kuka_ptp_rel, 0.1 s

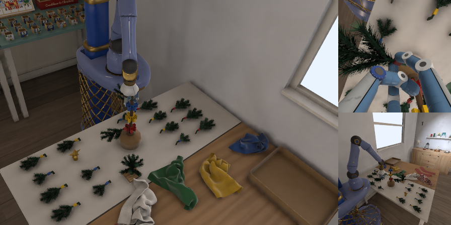R joints 18 13 -10 133 7 37 -32, 339 -130 157, -3 6 -100, 100 -2 -3, 16, tips 0 28 102, 10 3 148, -10 3 148. Torso joints 528. Base. Camera 1249 -849 1211, -48 55 -68, 67 74 13

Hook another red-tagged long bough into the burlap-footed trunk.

PTP_REL {A1 7.36, A2 0.51, A3 1.39, A4 -2.40, A5 6.06, A6 1.77, A7 -16.69}
GRIP(15.6)
